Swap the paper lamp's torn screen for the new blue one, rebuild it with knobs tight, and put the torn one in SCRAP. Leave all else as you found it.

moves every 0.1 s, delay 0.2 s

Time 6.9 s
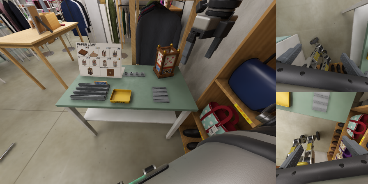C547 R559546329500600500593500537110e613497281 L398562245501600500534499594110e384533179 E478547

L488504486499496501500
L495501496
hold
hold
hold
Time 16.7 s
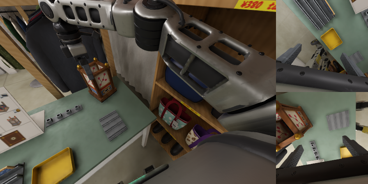C547 R447565337500600500559500419110e513515311 L393565236500600500527500596110e389537169 E478547

R505500503500501500500 L500500498 B500500508
R506500503500502500500 B500500508
R506500503 L500500499500499500500 B500500509
R507500503500502500500 L500500499 B500500510
R507500503 L500500498 B500500511
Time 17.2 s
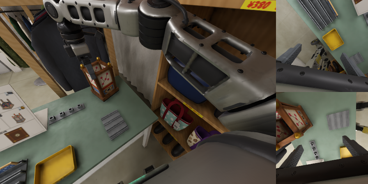C547 R449565339500600500557500418110e516515313 L392565235500600500527500596110e389537168 E478547

R508500504500502500500 B500500511
R509500504500502500500 L500500499 B500500511
R510500505500502500500 B500500512
R510500505500502500500 L500500499 B500500513
R510500504500503500500 L499500498500499500500 B500500514
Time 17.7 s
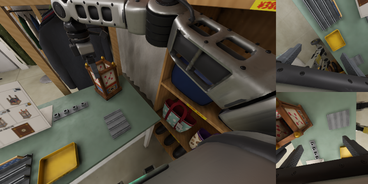C547 R454565341500600500554500416110e521514315 L392565235500600500526500596110e390538167 E478547

R511500504500503500500 B500500515
R512500505500503500500 L500500499 B500500515
R513500506499503500500 L500500499 B500500516
R514500505499503500500 L500500499 B500500516
R514500505500503499500 L500500498 B500500517
